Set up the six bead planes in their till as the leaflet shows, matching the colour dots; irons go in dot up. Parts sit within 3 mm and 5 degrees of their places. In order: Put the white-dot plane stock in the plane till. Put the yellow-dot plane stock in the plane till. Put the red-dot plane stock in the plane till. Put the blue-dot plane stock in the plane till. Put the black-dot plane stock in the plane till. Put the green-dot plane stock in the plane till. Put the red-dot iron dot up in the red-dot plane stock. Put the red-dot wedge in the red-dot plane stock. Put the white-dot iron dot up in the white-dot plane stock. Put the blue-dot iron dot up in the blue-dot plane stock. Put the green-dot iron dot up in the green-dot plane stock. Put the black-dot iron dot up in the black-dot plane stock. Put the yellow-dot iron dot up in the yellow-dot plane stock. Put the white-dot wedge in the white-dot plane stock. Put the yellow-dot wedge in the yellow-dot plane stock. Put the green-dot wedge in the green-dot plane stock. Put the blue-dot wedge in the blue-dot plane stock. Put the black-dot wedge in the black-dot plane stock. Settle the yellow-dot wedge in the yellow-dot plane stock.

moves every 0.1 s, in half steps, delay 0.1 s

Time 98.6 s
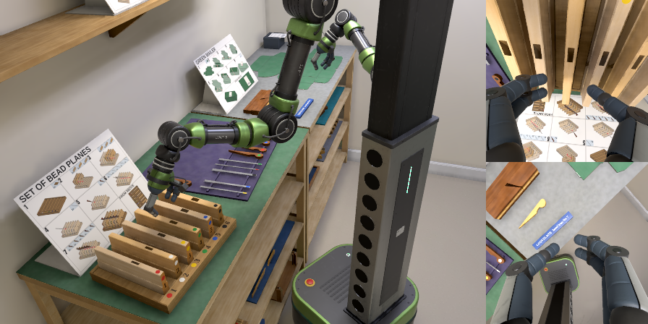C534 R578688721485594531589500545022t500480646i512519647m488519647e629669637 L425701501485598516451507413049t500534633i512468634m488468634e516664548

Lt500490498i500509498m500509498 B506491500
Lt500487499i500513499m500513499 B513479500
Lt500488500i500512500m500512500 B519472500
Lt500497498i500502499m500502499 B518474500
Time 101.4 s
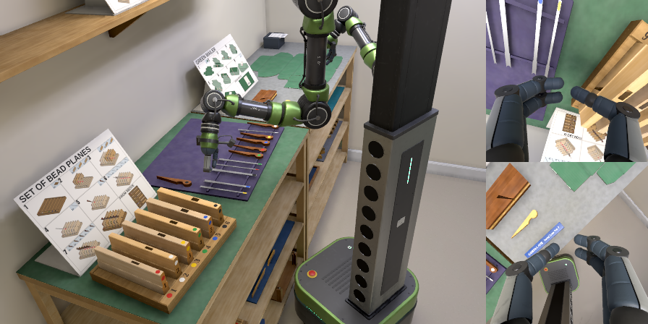C534 R582688734485594530589500545022t500480646i512519647m488519647e633669650 L460709558491599505491504400009t500514629i512487631m488487631e552669576

L566542608499490488500
L566544608499498488500
L569544607500512489500
L570544605501526492500
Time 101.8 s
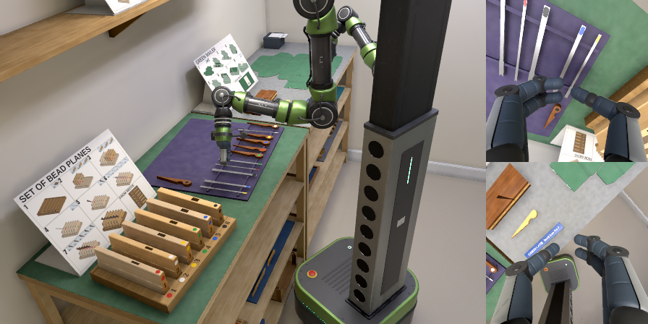C534 R582688734485594531589500545022t500480646i512519647m488519647e633669650 L472716577497600502497502400009t500514629i512487631m488487631e558668573

L568548600504542495500
L562552588503550497500
L546562564503540497500
L528564541
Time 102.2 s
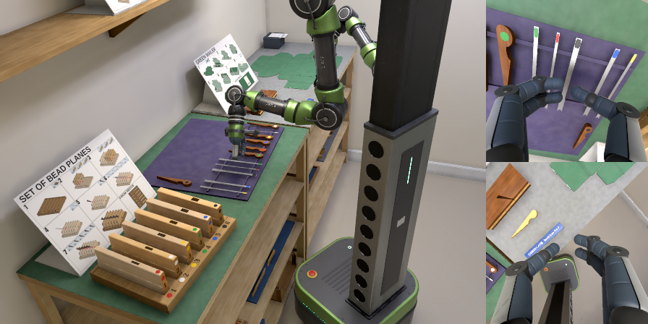C534 R582688734485594530589500545022t500480646i512519647m488519647e633669650 L483725594500600502473502404009t500514629i512487631m488487631e563667567

L513548519
hold
hold
hold
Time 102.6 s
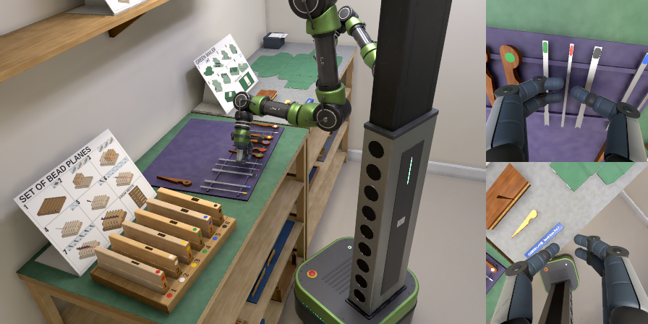C534 R582688734485594530589500545022t500480646i512519647m488519647e633669650 L486732598501600503468503405009t500514629i512487631m488487631e563667566

hold
L503518499502502501500
L503534499
L503540499502502501500
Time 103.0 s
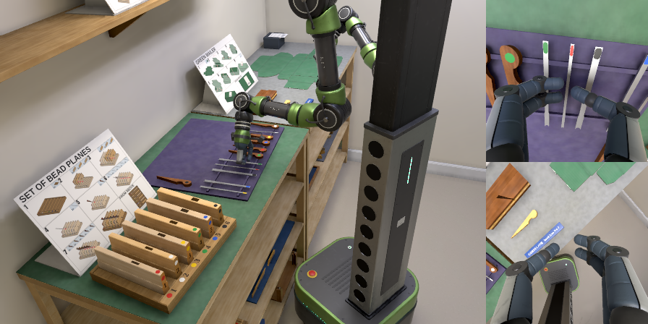C534 R582688734485594530589500545022t500480646i512519647m488519647e633669650 L486734598501600503468504405009t500514629i512487631m488487631e563667566

L501532498
L499522497
L500514496
L499506493
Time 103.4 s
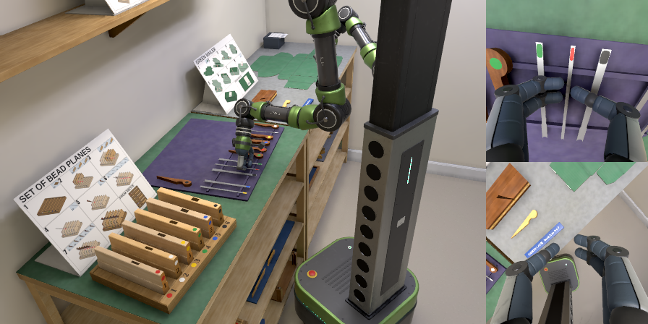C534 R582688734485594530589500545022t500480646i512519647m488519647e633669650 L486739598501600504467504406009t500514629i512487631m488487631e563667566

L499502488
L499504488
L500506491
L500508496
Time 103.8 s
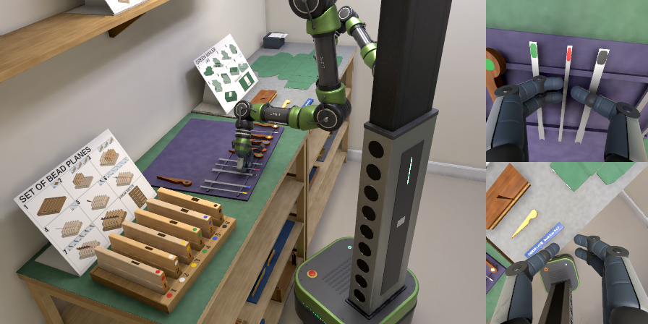C534 R582688734485594530589500545022t500480646i512519647m488519647e633669650 L485740596501600504467504406009t500514629i512487631m488487631e563667566

L501510498
L501510498t500501501
Lt500502502
Lt500503503
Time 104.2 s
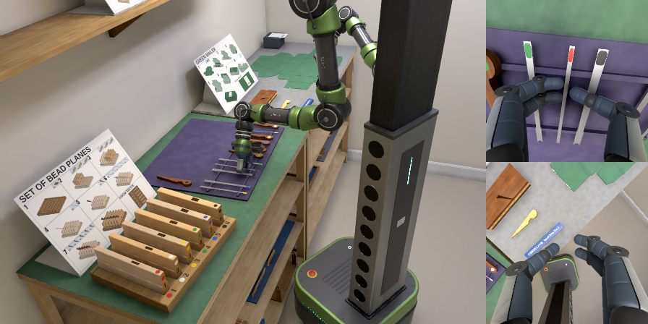C534 R582688734485594530589500545022t500480646i512519647m488519647e633669650 L485741596501600504467504406008t500512628i512487631m488487631e563667567

hold
Lt500504503
Lt500499503i500504500m500504500
Lt500498502i500505500m500505500
L502508501t500497502i500505500m500505500
Lt500497502i500505500m500501500
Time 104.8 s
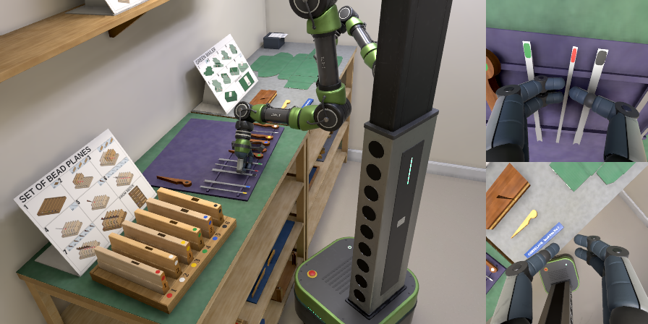C534 R582688734485594530589500545022t500480646i512519647m488519647e633669650 L485741596500600503467503406003t500511628i512490631m488490631e563667567

Lt500501501i500501499m500501499
Lt500499499i500502498m500503498
Lt500496497i500504497m500506497
Lt500494497i500505497m500506497
